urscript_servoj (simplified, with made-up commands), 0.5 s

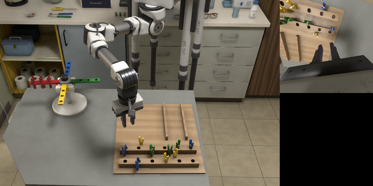R joints 26 101 -90 83 -78 92 5, 797 156 166, -1 -1 -100, 79 -62 -1, 24. Torso joints 676. Base. Camera 1532 569 1030, -69 -34 -64, -44 90 0
servoj([0.4554, 1.7653, -1.5765, 1.4406, -1.3688, 1.6029, 0.0809])
rq_move(198)
set_torso([0.676])
set_base([0.000, 0.000, 0.0000])

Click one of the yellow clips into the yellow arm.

servoj([0.1318, 1.7254, -1.6263, 1.1786, -1.4040, 1.5839, 0.0492])
